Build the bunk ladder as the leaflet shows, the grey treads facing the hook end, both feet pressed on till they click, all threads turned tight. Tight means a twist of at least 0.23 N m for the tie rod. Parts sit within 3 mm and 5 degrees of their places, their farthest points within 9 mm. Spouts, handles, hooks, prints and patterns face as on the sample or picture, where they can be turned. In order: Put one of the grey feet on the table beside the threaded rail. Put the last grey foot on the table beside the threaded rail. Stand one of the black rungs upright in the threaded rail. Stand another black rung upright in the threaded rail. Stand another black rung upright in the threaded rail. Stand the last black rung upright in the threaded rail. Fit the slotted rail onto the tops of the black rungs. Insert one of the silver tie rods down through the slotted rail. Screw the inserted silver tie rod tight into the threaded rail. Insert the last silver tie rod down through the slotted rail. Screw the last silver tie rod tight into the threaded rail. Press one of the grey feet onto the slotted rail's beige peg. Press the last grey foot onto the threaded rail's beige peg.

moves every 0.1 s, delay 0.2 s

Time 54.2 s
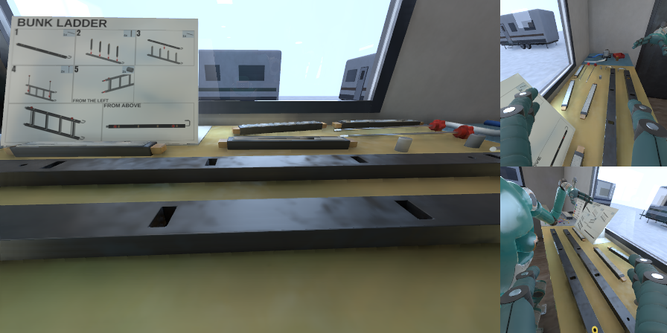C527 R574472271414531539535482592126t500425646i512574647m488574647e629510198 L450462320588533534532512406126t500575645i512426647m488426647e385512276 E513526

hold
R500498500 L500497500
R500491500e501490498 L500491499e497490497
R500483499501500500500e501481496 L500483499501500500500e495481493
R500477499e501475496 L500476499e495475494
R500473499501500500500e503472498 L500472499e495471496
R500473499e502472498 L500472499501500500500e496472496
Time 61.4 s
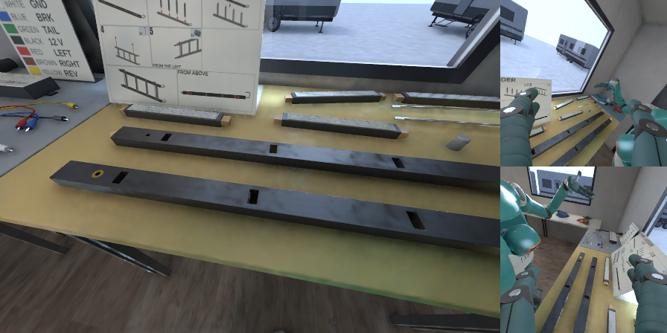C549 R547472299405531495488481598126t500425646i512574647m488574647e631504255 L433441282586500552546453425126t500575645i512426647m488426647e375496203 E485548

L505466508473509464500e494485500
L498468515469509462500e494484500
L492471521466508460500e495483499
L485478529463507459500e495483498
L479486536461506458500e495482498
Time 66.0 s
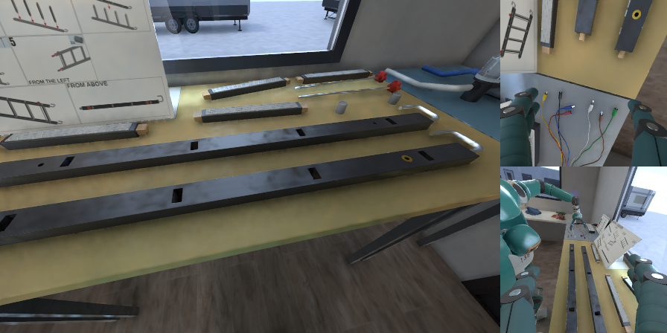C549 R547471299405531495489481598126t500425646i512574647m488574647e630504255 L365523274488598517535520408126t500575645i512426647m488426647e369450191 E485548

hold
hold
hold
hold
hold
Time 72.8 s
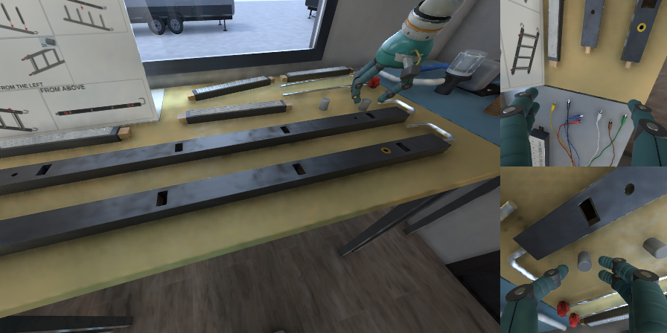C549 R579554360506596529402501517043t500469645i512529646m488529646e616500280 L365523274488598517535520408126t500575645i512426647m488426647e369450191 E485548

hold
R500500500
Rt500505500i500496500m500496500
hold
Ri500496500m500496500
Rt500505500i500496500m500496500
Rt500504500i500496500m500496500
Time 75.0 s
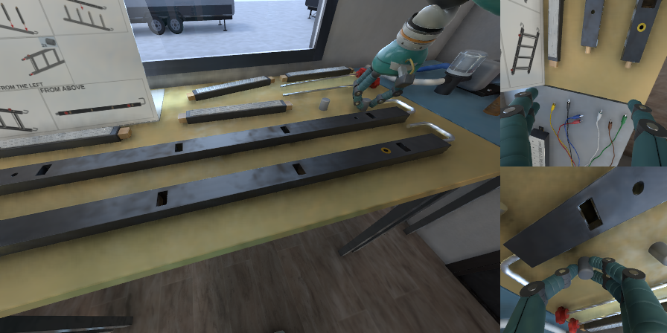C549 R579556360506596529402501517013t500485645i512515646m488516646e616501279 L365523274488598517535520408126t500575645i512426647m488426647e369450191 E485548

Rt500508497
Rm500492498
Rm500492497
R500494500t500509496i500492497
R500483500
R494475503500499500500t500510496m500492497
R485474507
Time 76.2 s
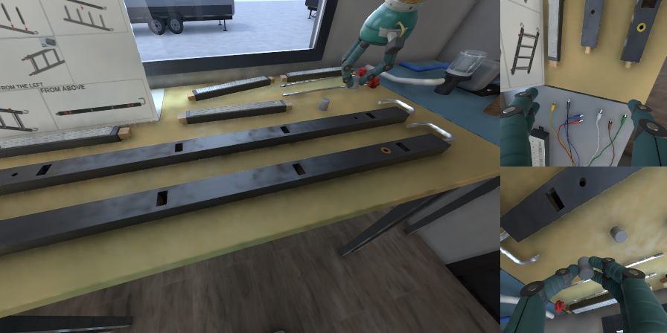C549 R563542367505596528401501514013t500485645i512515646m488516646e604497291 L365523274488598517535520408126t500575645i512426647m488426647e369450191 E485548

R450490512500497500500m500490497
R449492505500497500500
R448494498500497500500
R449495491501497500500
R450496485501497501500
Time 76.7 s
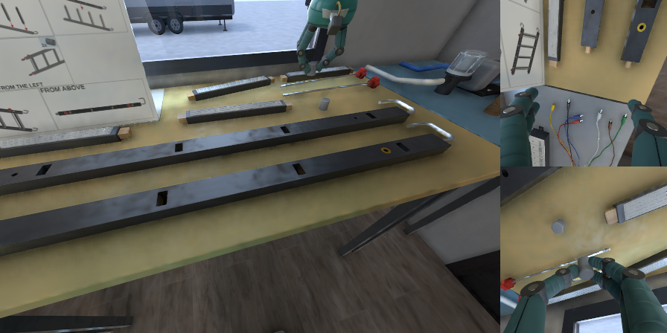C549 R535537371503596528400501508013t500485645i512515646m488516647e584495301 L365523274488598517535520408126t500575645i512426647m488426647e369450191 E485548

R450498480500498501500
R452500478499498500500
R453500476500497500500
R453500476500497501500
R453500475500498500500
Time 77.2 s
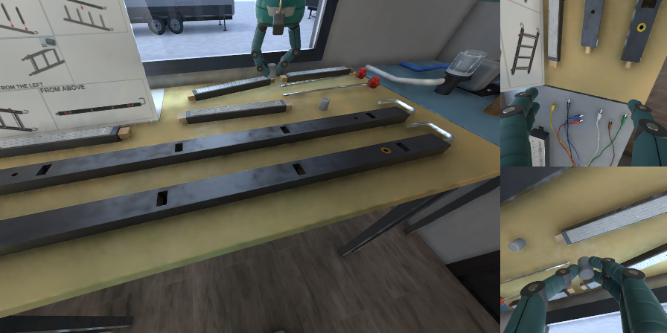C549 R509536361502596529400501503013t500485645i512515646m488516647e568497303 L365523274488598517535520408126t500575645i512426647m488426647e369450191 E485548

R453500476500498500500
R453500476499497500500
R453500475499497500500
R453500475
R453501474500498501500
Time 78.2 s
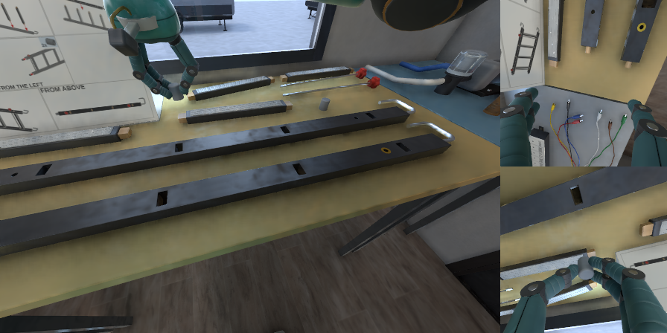C549 R459537331498596529400500494013t500485645i512515646m488516647e531497295 L364523274488598517535520408126t500575645i512426647m488426647e369450191 E485548

R469505457500498501500
R473507455500497501500
R476508453500497500500
R478509452500498500500
R479508452500498500500
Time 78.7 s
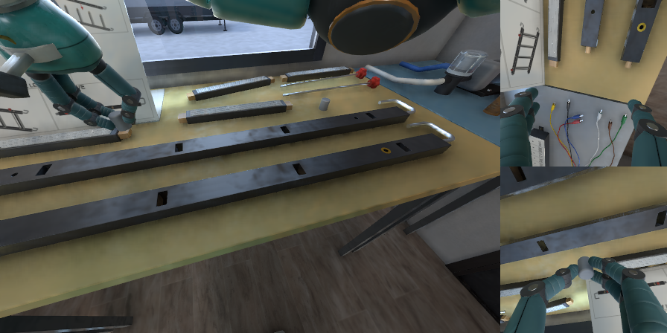C549 R443540307497596529401500489013t500485645i512515646m488516647e518499285 L365523274488598517535520408126t500575645i512426647m488426647e369450191 E485548

R480508451500498500500e482498485
R480508451500497500500e481488490
R485506463e485487493
R493503482e492493497
hold
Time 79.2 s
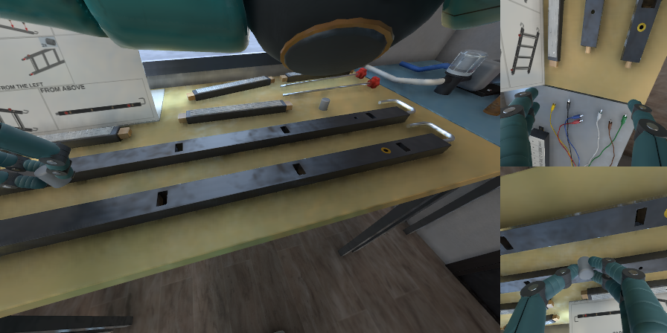C549 R433545282495595530401500485013t500485645i512515646m488516647e508497278 L365523274488598517535520408126t500575645i512426647m488426647e369450191 E485548

hold
hold
hold
B500500501
B501500508
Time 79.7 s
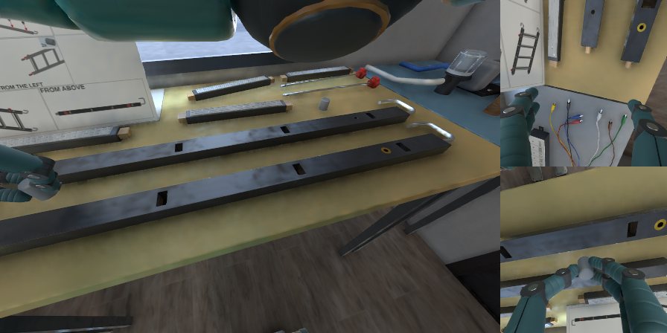C549 R432545281495595529401500485013t500485645i512515646m488516647e508497278 L364523274488598517535520408126t500575645i512426647m488426647e369449191 E485548

B503499522
B505499538
B507499552
B508499561
B509498567
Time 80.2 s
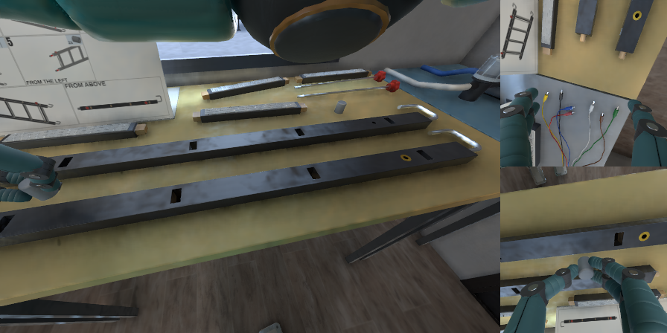C549 R432545281495596529401500485013t500485645i512515646m488516647e508497278 L364523274488598517535520408126t500575645i512426647m488426647e369449191 E485548

B509498570
B509499569
B508499562
Ri500490496m500490496 B507499553
B505499541
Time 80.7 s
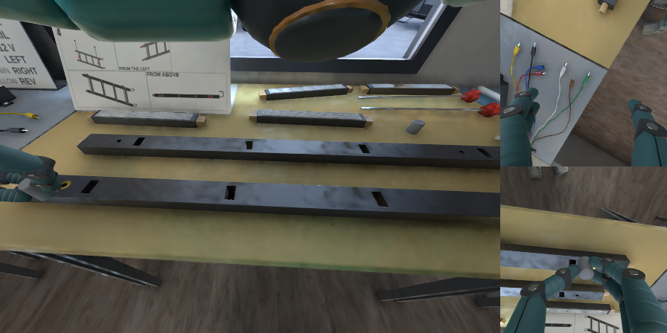C549 R432545281495596529401500485013t500485645i512515646m488516647e508497278 L364523274488598517535520408126t500575645i512426647m488426647e369449191 E485548

B503499526
R500500500 B501500510
hold
hold
hold
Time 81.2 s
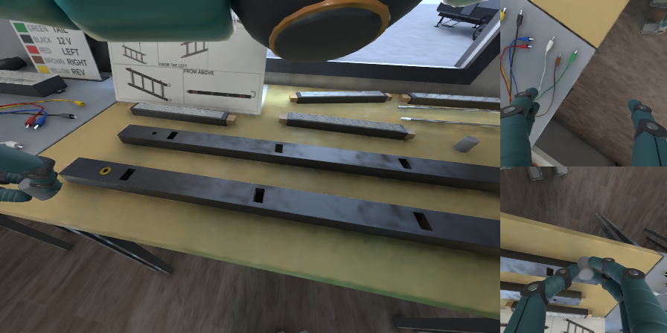C549 R432545281495596529401500485013t500485645i512515646m488515646e508497278 L365523274488598517535520408126t500575645i512426647m488426647e369449191 E485548

hold
R503511502499500503500
R504522504499500505500
R504522505499500504500
R502517502
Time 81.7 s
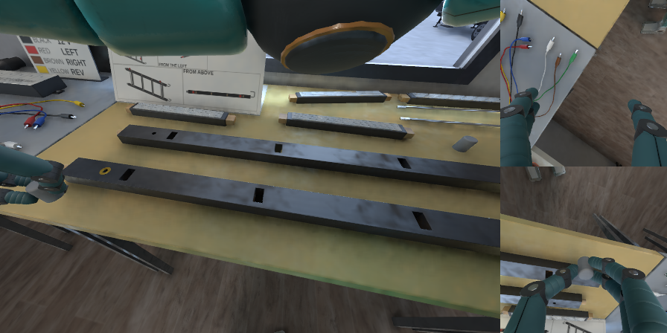C549 R433550282492596528401496485013t500485645i512515646m488515646e511500279 L365523274488598517535520408126t500575645i512426647m488426647e369450191 E485548

R501512501500500501500
R500509500t500508497i500493497m500492497
R500505500t500503499i500498499m500497499
R500502500t500499500i500501500m500501500
Rt500498500i500502500m500502500
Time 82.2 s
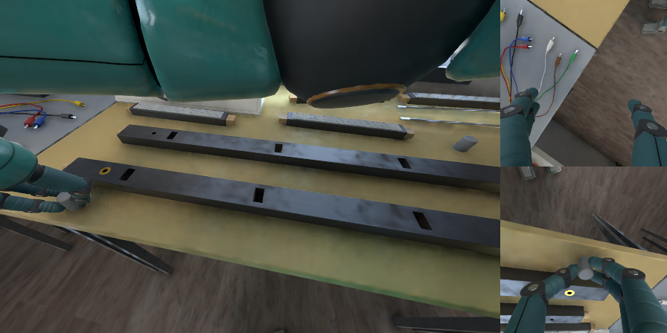C549 R434556282490596528401494485013t500485645i512515646m488515646e513504278 L364523274488598517535520408126t500575645i512426647m488426647e369450191 E485548

Rt500497500i500503500m500503500
Rt500496500i500504500m500504500
Rt500487500i500513500m500512500
Rt500486500i500513500m500513500
Rt500489500m500510500
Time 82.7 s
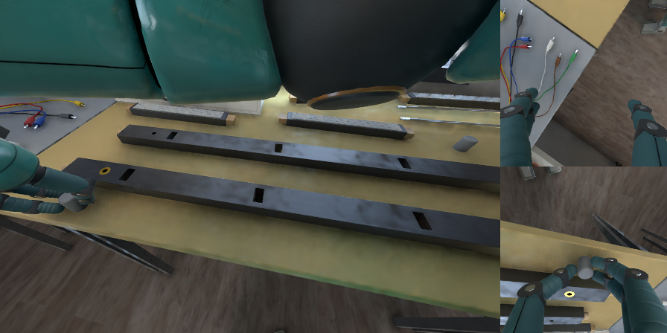C549 R434556282490596528401494485025t500479646i512520646m488521647e514504278 L364523274488598517535520408126t500575645i512426647m488426647e369450191 E485548

Ri500505500
hold
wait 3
R500488500
R501477500t500501500m500499500
R506474502499502500500
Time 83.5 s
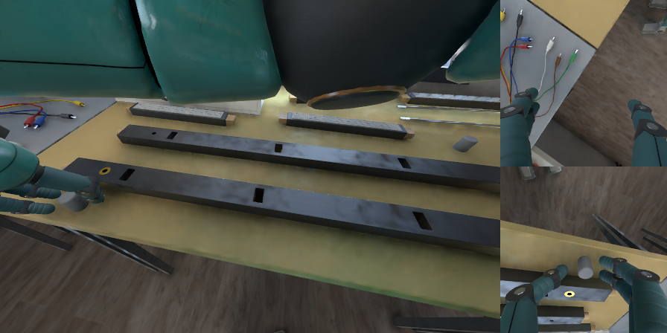C549 R434555282490596528401494485045t500468646i512530646m488531647e513503279 L365523274488598517535520408126t500575645i512426647m488426647e369450191 E485548

R513476506499505500500
R527483513498509500500
R541490518496513500500e531508520
R548494521496516501500e539502526
R548494521496516501500e541490531
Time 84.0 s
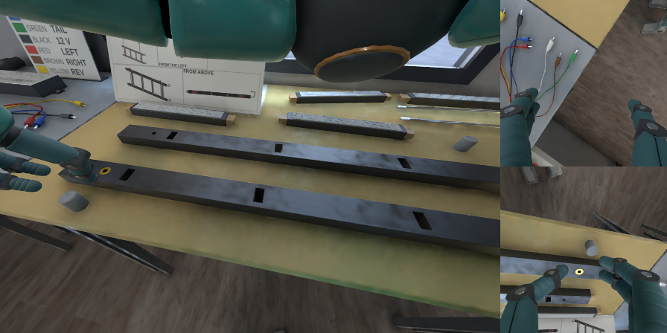C549 R443544286492596526400493495044t500469646i512530646m488530647e521503286 L364523274488598517535520408126t500575645i512426647m488426647e369450191 E485548

R547494520496515500500e541481531
R547495520497515499500e542477529
R547494520497515499500e543473526
R547494520497515500500e544473522
R547494520497516500500e544482515
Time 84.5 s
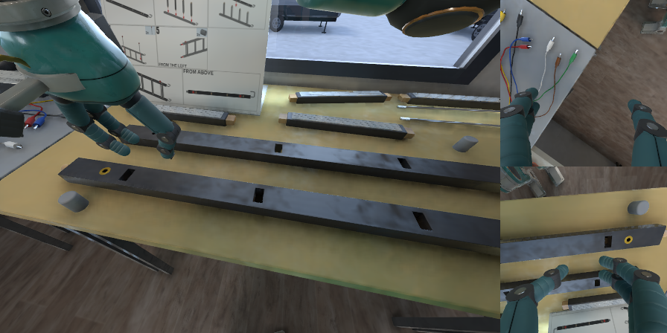C549 R469541297498598522403492524044t500469646i512530646m488530647e545493302 L365523274488598517535520408126t500575645i512426647m488426647e369450191 E485548

R547495520496516499500e543485510
R548495520497516499500e544483507
R548494520498516499500e544486502
R548496519497515499500
R549496518498515498500
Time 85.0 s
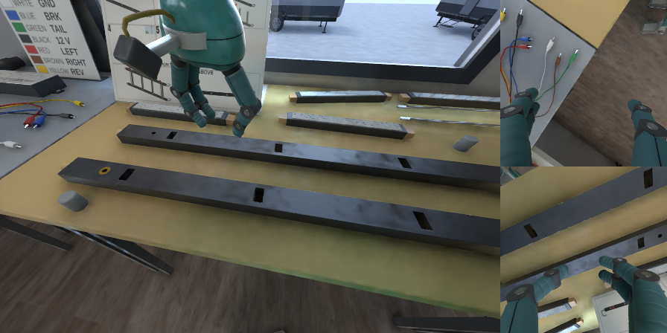C549 R495537309503599516415494552044t500469646i512530646m488530647e569484308 L364522274488598517535520408126t500575645i512426647m488426647e369449191 E485548

R549497516498515498500
R549497515498515499500
R550498512499516498500
R551500510499516498500
R551501508499516498500
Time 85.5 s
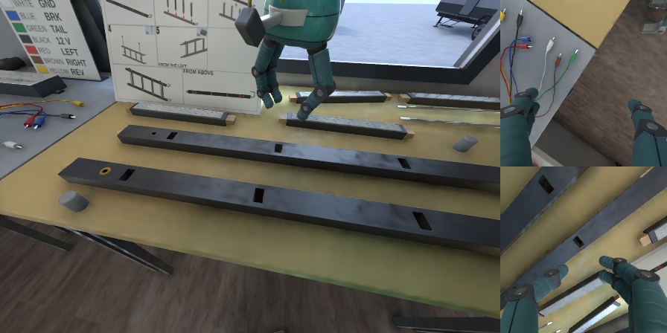C549 R522535318509599510434498575044t500469646i512530646m488530647e593481303 L365523274488598517535520408126t500575645i512426647m488426647e369450191 E485548

R551502506499517497500e537487482
R552503503499517497500
R552503501500516497500
R551504500500516497500
R551505499500516497500
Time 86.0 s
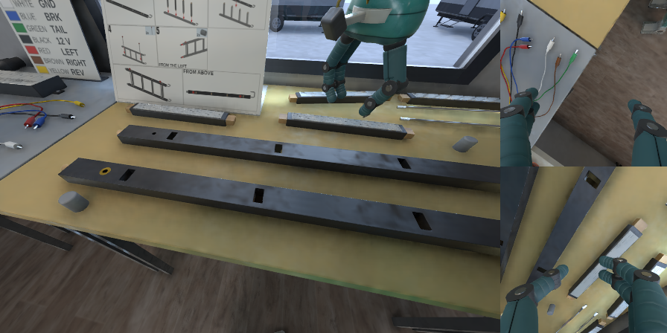C549 R550536321516599505460502592044t500469646i512530646m488530647e613475292 L364523274488598517535520408126t500575645i512426647m488426647e369450191 E485548

R552506498500516497500
R551505498500515497500
R551505498500515497500
R551505497501515497500
R552505497501515496500
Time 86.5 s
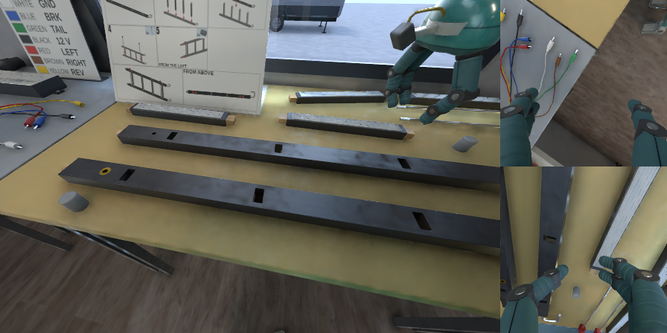C549 R578539320522598499489503599044t500469646i512530646m488530647e628466279 L365523274488598517535520408126t500575645i512426647m488426647e369450191 E485548

R552506498501515496500
R551506498501516496500
R547505497501515496500
R529503498501509498500
R510501499
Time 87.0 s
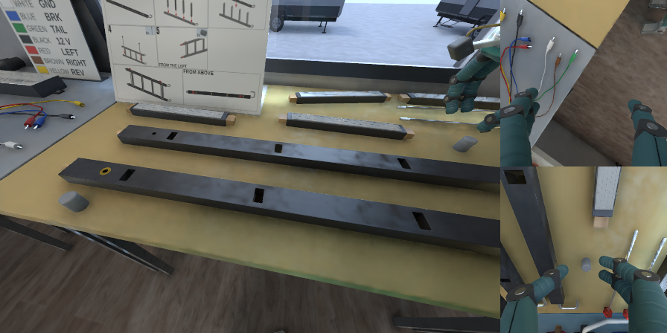C549 R607542319527596494519501598044t500469646i512530646m488530647e635457268 L364523274488598517535520408126t500575645i512426647m488426647e369450191 E485548

hold
hold
hold
hold
R500510500500500499500
R501519500499500498500
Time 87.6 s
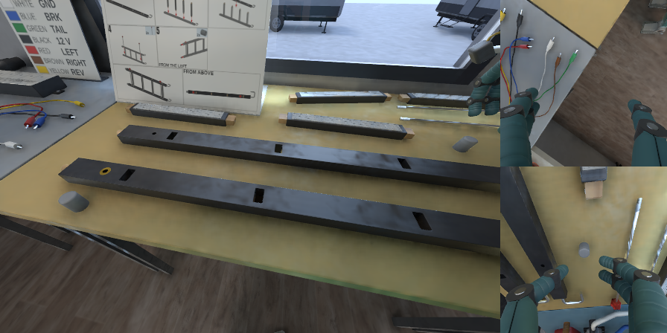C549 R612542319528596493523500597044t500469646i512530646m488530647e635456267 L364523274488598517535520408126t500575645i512426647m488426647e369450191 E485548

R501522500
R501519500
R501516500
R500513500
R500511500
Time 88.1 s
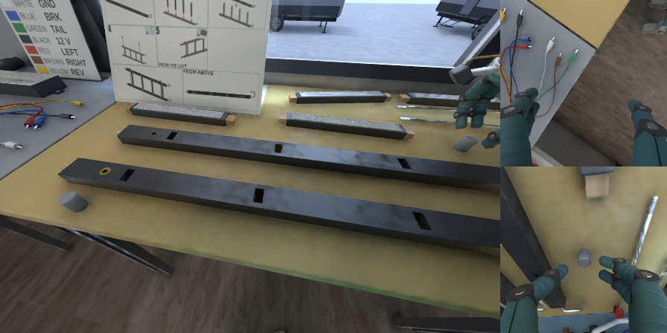C549 R612551319530595493523500597044t500469646i512530646m488530647e635462269 L365523274488598517535520408126t500575645i512426647m488426647e369450191 E485548

R500510500
R500506500
R500502500
hold
Rt500504500i500496500m500495500
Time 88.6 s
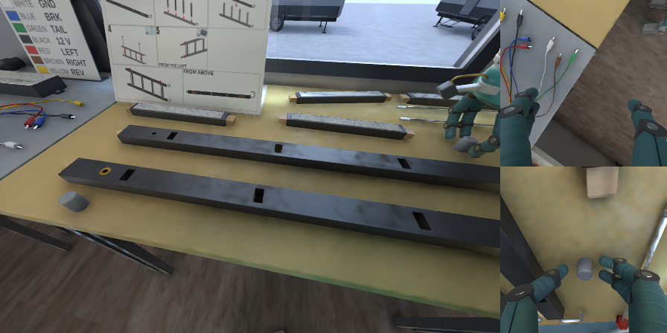C549 R612556319530595493523500597044t500469646i512530646m488530647e634465270 L365523274488598517535520408126t500575645i512426647m488426647e369450191 E485548

Rt500505500
Rt500505500i500496500m500495500
Rt500505500i500496500m500495500
Rt500505500i500496501m500495500
R500500500t500505500i500496501m500495500
Rt500505500i500496500m500495500
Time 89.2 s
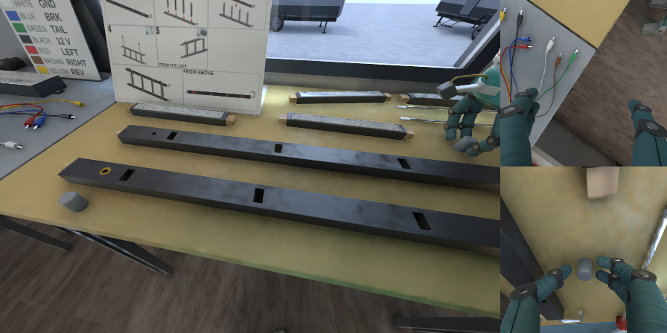C549 R612557319530595493523500597033t500475646i512526646m488524647e634465270 L364523274488598517535520408126t500575645i512426647m488426647e369450191 E485548

Rt500505500i500494500m500495500
Rt500505500i500494500m500495500
Rt500505500i500495500m500495500
Rt500505500i500494500m500495500
Rt500500499i500494500m500499500
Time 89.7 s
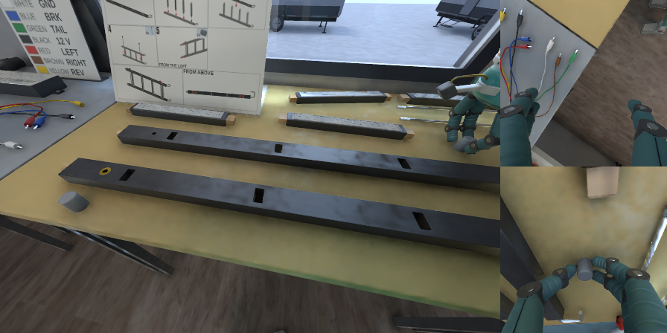C549 R612557319530595493523500597019t500482646i512519647m488517647e634465270 L365523274488598517535520408126t500575645i512426647m488426647e369450191 E485548

Rt500499500i500494500
Rt500502499i500499499m500497499
Rt500508498i500497498m500494498
Rt500513496i500495498m500491497
Ri500494498
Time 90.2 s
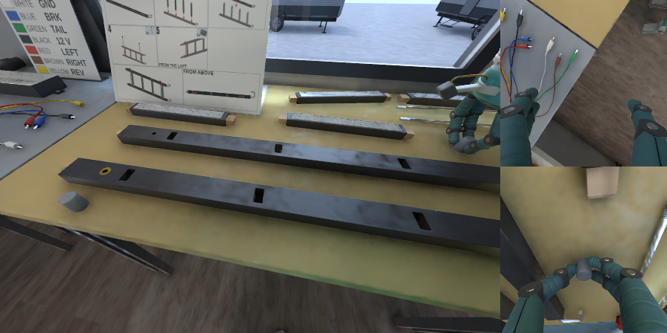C549 R612556319530595493523500597016t500482646i512514647m488516647e634465270 L365523274488598517535520408126t500575645i512426647m488426647e369450191 E485548

Rm500491497
Ri500493497
Rm500490496
Rt500510496
R500498500
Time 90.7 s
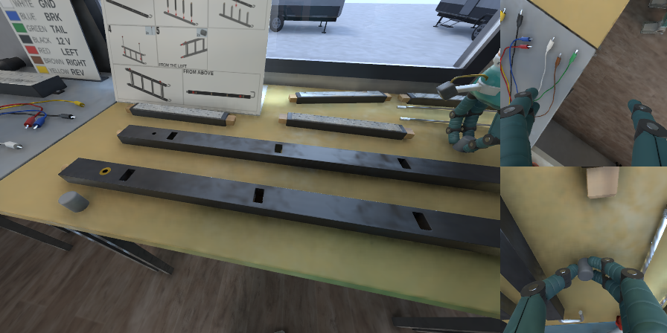C549 R612557319530595493523500597013t500485645i512514646m488516647e634465270 L365523274488598517535520408126t500575645i512426647m488426647e369450191 E485548

R500488500t500511496
R498478501500499500500m500490496
R491473503500495500500t500511495i500493497m500489496
R482475505499491501500t500512495
R473480508499487503500i500492497
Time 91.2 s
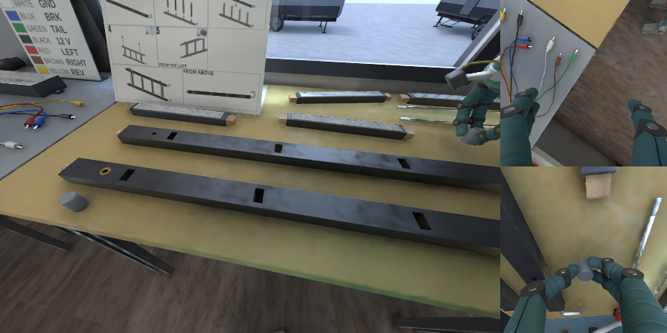C549 R611549319530595494520500598013t500485645i512514646m488516647e634461269 L364523274488598517535520408126t500575645i512426647m488426647e369450191 E485548

R466484511499484504500
R462486511498482503500t500512495
R461488509498482503500m500488496
R458490506499482504500t500513495
R455491503500482503500
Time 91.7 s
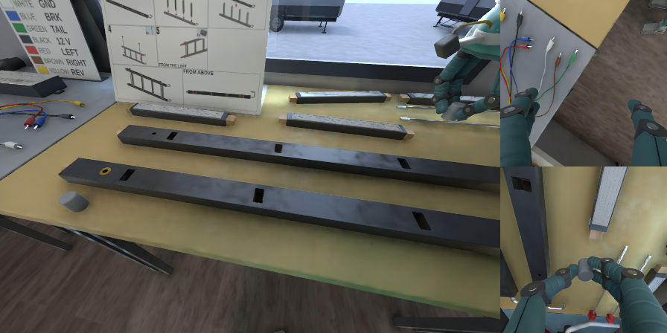C549 R594540324526597499494503600012t500485645i512513646m488516647e632463274 L364523274488598517535520408126t500575645i512426647m488426647e369450191 E485548

R452493499500482503500
R449495495499483503500e481512522
R448497492499483502500
R448498490500484502500
R449499488500485502500
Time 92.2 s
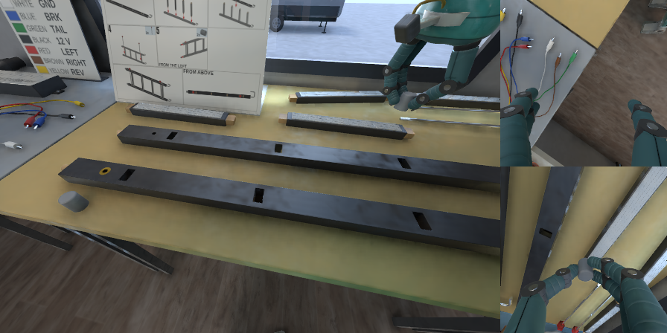C549 R565536323519598506458503591012t500485645i512514646m488516647e621471287 L364523274488598517535520408126t500575645i512426647m488426647e369450191 E485548

R449500487500485502500
R449501487500485502500
R448500488501485502500
R449500488501485501500
R449500487501485501500e457508519
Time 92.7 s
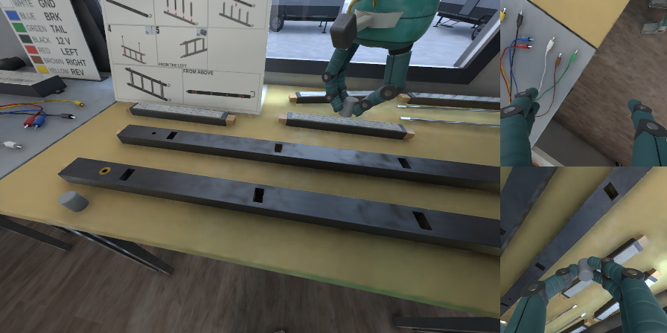C549 R537536316514598511434501575012t500485645i512514646m488516647e603480298 L364523274488598517535520408126t500575645i512426647m488426647e369450191 E485548

R448500487501485501500e456497519
R449500487501485501500e454495517
R449500486501485501500e453500513
R449502485501484501500
R450501484502484500500
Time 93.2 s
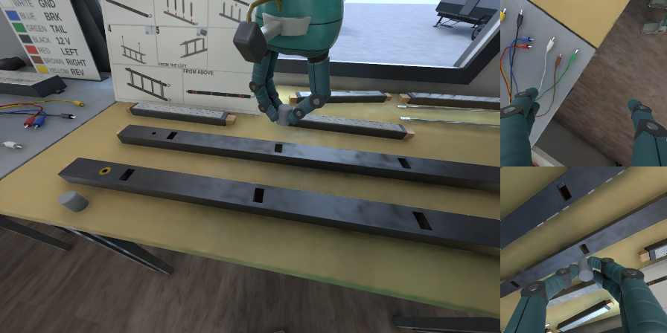C549 R509536308509598516415499553012t500485645i512514646m488516647e578481307 L365523274488598517535520408126t500575645i512426647m488426647e369449191 E485548

R451502482502484500500
R452504480502484500500
R453506477502484500500
R454507475503483500500
R455508473503483500500
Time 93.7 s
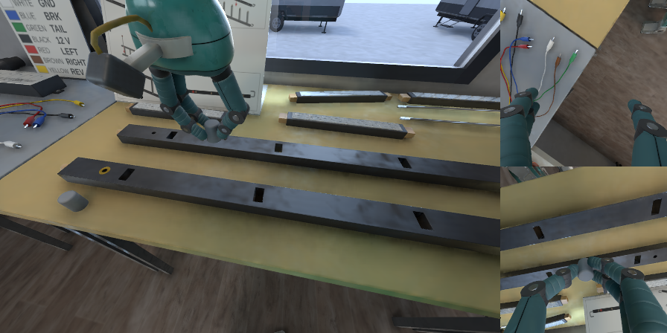C549 R482538298504597522403498525012t500485645i512514646m488516647e551483307 L364522274488598517535520408126t500575645i512426647m488426647e369449191 E485548

R456510471503483500500
R457511470503483500500
R458511469503483499500
R461509471502485499500
R476505482501491500500
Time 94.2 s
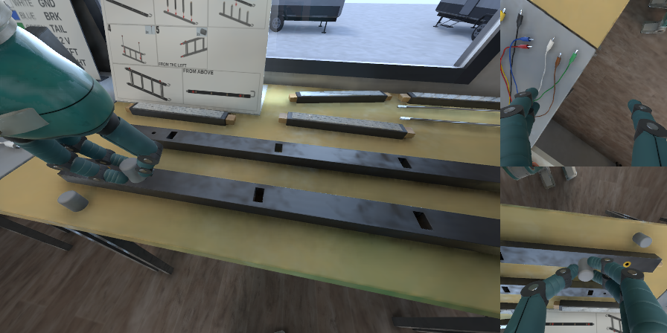C549 R459543282497596528400499493012t500485645i512514646m488516647e527485299 L364522274488598517535520408126t500575645i512426647m488426647e369449191 E485548

R492502494
R500500500500499500500
hold
hold
R502509502500500501500
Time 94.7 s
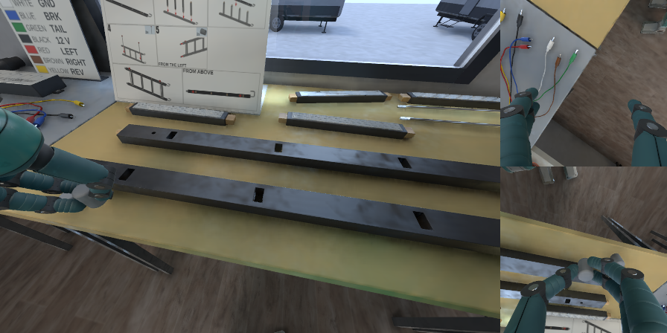C549 R452545278496596529401500484012t500485645i512514646m488516647e521485295 L365522274488598517535520408126t500575645i512426647m488426647e369449191 E485548

R504518503
R504521503499500501500
R503519502e506507500
R502515501e503504499
R500510501500500501500
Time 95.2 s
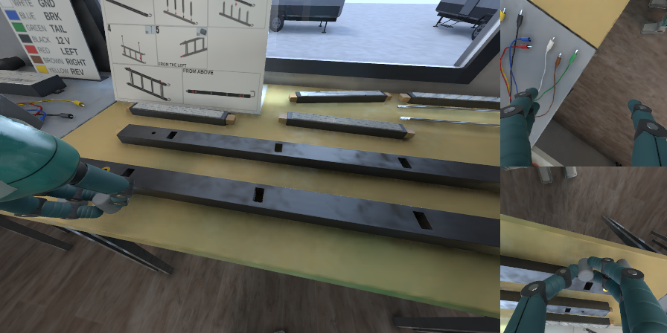C549 R454553279495596528401499484012t500485645i512514646m488516647e524489295 L364522274488598517535520408126t500575645i512426647m488426647e369449191 E485548

R500507500
R500506500t500510496i500494498m500490497
R500504500t500503499i500498499m500497499
Rt500499500i500501500m500501500
Rt500498500i500502500m500502500
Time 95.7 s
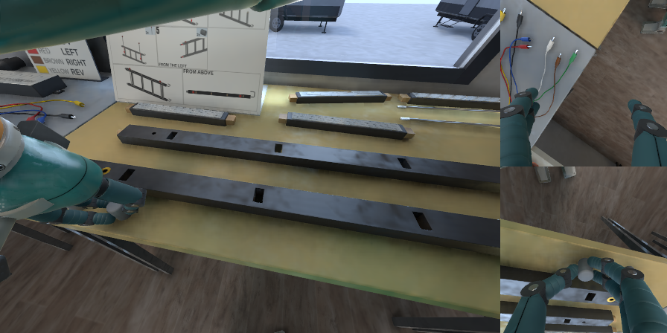C549 R454557279494596528401498484013t500485645i512514646m488516647e524491295 L365523274488598517535520408126t500575645i512426647m488426647e369450191 E485548

Rt500497500i500503500m500503500
Rt500496500i500504500m500504500
Rt500487500i500513500m500512499
Rt500486500i500514500m500512499
hold
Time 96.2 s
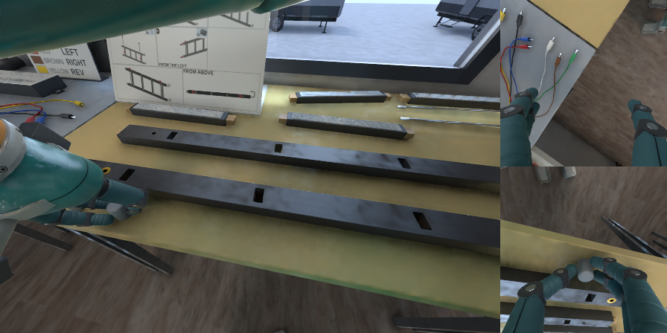C549 R454557279494596528401498484024t500479646i512519646m488522647e524491295 L365523274488598517535520408126t500575645i512426647m488426647e369450191 E485548

Rm500505500
hold
hold
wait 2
R500491500
R500481500
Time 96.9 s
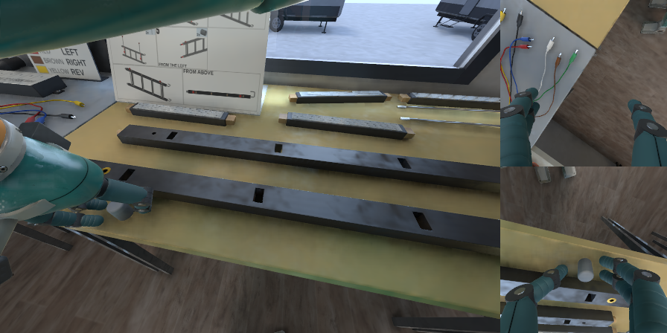C549 R454557279494596528401498484046t500468646i512531646m488531647e524491295 L364523274488598517535520408126t500575645i512426647m488426647e369450191 E485548

R500477500
R500477500
R500475500
R500474501
R500483500
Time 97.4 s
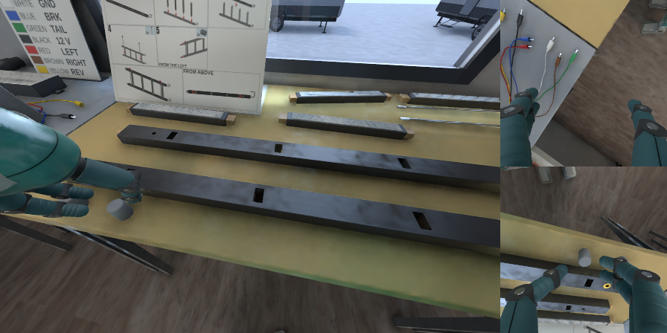C549 R454547279494596528401498484046t500468646i512531646m488531647e524485297 L364523274488598517535520408126t500575645i512426647m488426647e369450191 E485548

hold
hold
R500500500
hold
B502505499
B506513499
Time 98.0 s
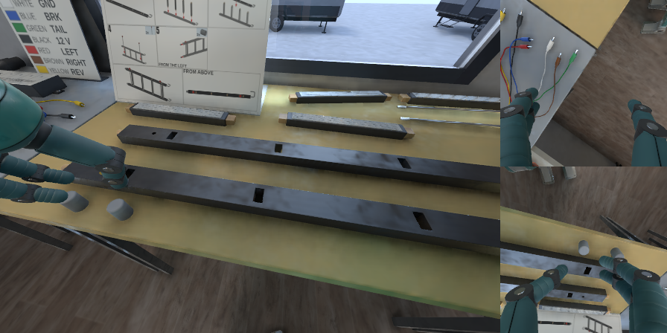C549 R454541279494596528401498484046t500468646i512531646m488531647e524483297 L365523274488598517535520408126t500575645i512426647m488426647e369450191 E485548

B510521499
B513526498
B513527498
B511524498
B508518499
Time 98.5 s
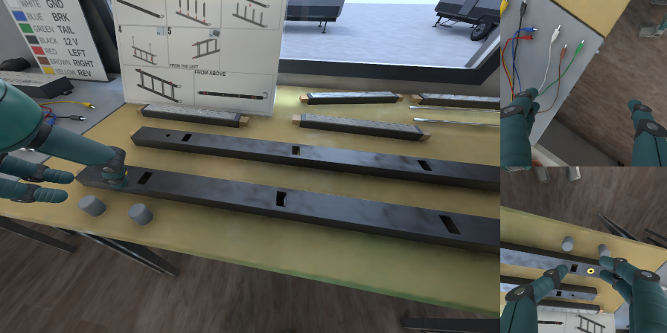C549 R454541279494596528401498484046t500468646i512531646m488531647e524483297 L365523274488598517535520408126t500575645i512426647m488426647e370450191 E485548

B504509499
hold
hold
hold
hold
